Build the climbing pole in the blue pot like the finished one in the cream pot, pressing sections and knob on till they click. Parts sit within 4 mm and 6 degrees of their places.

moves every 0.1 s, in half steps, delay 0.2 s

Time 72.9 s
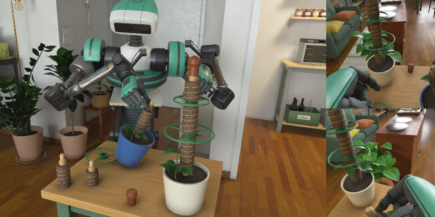C518 R490569471565575487479501402009t518527625i516558626m506545562r490543556l478542551e392576517 L528561490451587492484501599049t515497624i515409625m506456574r490460566l479461560e581582566

hold
hold
hold
hold
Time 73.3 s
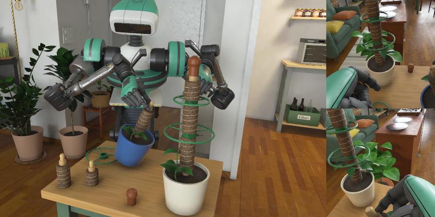C518 R490569471565575487479501402009t518527625i516558626m506545562r490543556l478542551e392576517 L528561490451587492484501599049t515497624i515409625m506456574r490460566l479461560e581582566

hold
hold
hold
L500500498t500498500i500501500
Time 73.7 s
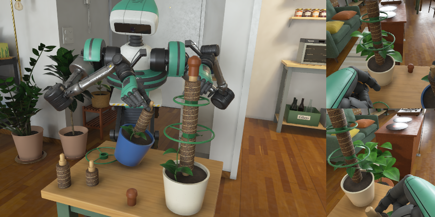C518 R490569471565575487479501402009t518527625i516558626m506545562r490543556l478542551e392576517 L528561490451587492484501599049t515497624i515409625m506456574r490460566l479461560e581582566

L493504486500502504500t500496500i500503500
Rt501518495i502483494 L486508475501506510500t501485500i501513500m500500498r500500498l500500498
L482512465501512520500t500497500i500502500m500501500r499500500l500501500
L480514461502516526500t500501500m500500501
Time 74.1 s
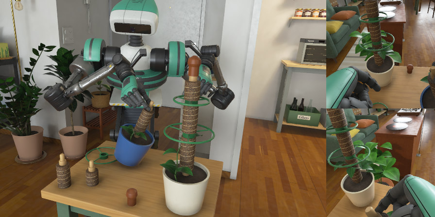C518 R490569471565575487479501402009t518527625i516558626m506545562r490543556l478542551e392576517 L527562488450586493485500599046t515495624i515411625m506456574r490460566l479461560e581582565

L479516459502518530500i500495500m500500501r500500501l500500501
L479518457502518534500
L477518457502520534500
L475520457502520534500
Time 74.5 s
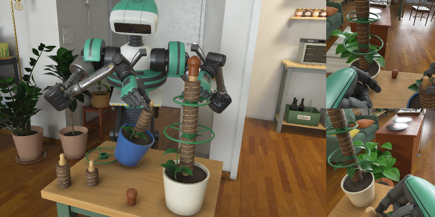C518 R490569471565575487479501402009t517527625i516558626m506545562r490543556l478542551e392576517 L522565480434575501497497600043t515493624i515413625m506456574r490460566l478461560e576587562

L473520460502520534500
L470522462502518534500
L466522468502518534500
L464522472502518534500
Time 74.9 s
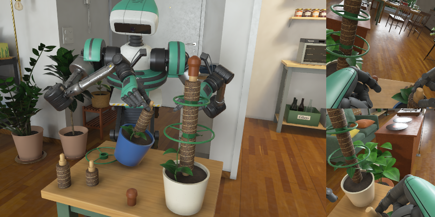C518 R490569471565575487479501402009t517527625i516558626m506545562r490543556l478542551e392576517 L516568472419557513513496599044t515493624i515413625m506456574r490460566l478461560e569592557

L463522480502518530500
L463520486502516526500
L464516496501510518500
L468512504501504510500
